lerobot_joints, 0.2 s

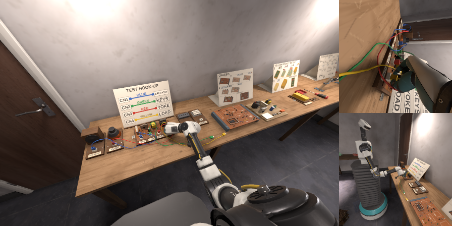R joints 14 13 93 56 -61 -103, 567 -199 47, 72 1 -69, 10 99 11, 4, tips 12 34 123, 15 62 125, 7 45 66, -10 41 59, -22 40 52. Torso joints 386. Base. Head -20 42. Camera 76 -31 694, 69 -25 -68, -34 -94 0
{"j1.pos": 13.7, "j2.pos": 13.0, "j3.pos": 92.7, "j4.pos": 55.8, "j5.pos": -60.8, "j6.pos": -103.3, "grip.pos": 5, "thumb_x.pos": 11.5, "thumb_y.pos": 33.8, "thumb_z.pos": 123.1, "index_x.pos": 15.3, "index_y.pos": 61.9, "index_z.pos": 125.4, "middle_x.pos": 6.8, "middle_y.pos": 44.6, "middle_z.pos": 65.7, "ring_x.pos": -9.6, "ring_y.pos": 41.0, "ring_z.pos": 59.4, "little_x.pos": -22.0, "little_y.pos": 40.2, "little_z.pos": 52.5, "t1.pos": 386.4, "forward.pos": 0.0, "left.pos": 0.0, "turn_left.pos": 0.0, "pan.pos": -19.9, "tilt.pos": 42.1}

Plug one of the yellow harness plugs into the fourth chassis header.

{"j1.pos": 13.7, "j2.pos": 12.9, "j3.pos": 92.9, "j4.pos": 55.3, "j5.pos": -61.2, "j6.pos": -102.9, "grip.pos": 13, "thumb_x.pos": 16.1, "thumb_y.pos": 26.8, "thumb_z.pos": 124.6, "index_x.pos": 15.3, "index_y.pos": 67.1, "index_z.pos": 125.4, "middle_x.pos": 5.8, "middle_y.pos": 44.0, "middle_z.pos": 69.7, "ring_x.pos": -9.7, "ring_y.pos": 40.6, "ring_z.pos": 61.9, "little_x.pos": -21.0, "little_y.pos": 39.5, "little_z.pos": 58.7, "t1.pos": 386.3, "forward.pos": 0.0, "left.pos": -0.2, "turn_left.pos": 0.0, "pan.pos": -19.9, "tilt.pos": 42.0}
